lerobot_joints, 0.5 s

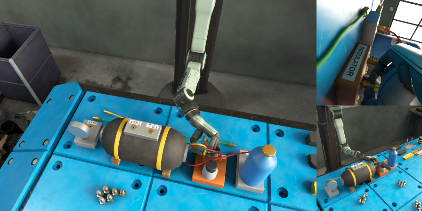R joints 17 15 95 51 -53 -120, 768 -72 860, 88 -23 -41, 30 95 9, 1, tips 21 41 128, 24 69 130, 8 54 76, -14 52 67. Torso joints 545. Base. Camera 1201 -238 1790, -60 -1 -80, 2 100 -3
{"j1.pos": 17.0, "j2.pos": 15.4, "j3.pos": 94.5, "j4.pos": 51.3, "j5.pos": -53.4, "j6.pos": -120.2, "grip.pos": 1, "thumb_x.pos": 21.2, "thumb_y.pos": 41.4, "thumb_z.pos": 128.1, "index_x.pos": 24.4, "index_y.pos": 69.5, "index_z.pos": 130.4, "middle_x.pos": 8.4, "middle_y.pos": 54.2, "middle_z.pos": 75.7, "ring_x.pos": -13.7, "ring_y.pos": 52.0, "ring_z.pos": 67.3, "t1.pos": 545.0, "forward.pos": 0.0, "left.pos": 0.0, "turn_left.pos": 0.0}

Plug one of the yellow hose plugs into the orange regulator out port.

{"j1.pos": 19.4, "j2.pos": 17.5, "j3.pos": 89.5, "j4.pos": 59.2, "j5.pos": -58.3, "j6.pos": -127.9, "grip.pos": 0, "thumb_x.pos": 27.5, "thumb_y.pos": 67.9, "thumb_z.pos": 112.4, "index_x.pos": 29.3, "index_y.pos": 45.4, "index_z.pos": 115.2, "middle_x.pos": 8.4, "middle_y.pos": 54.2, "middle_z.pos": 75.3, "ring_x.pos": -13.7, "ring_y.pos": 52.1, "ring_z.pos": 67.3, "t1.pos": 544.5, "forward.pos": 0.0, "left.pos": 0.0, "turn_left.pos": 0.0}
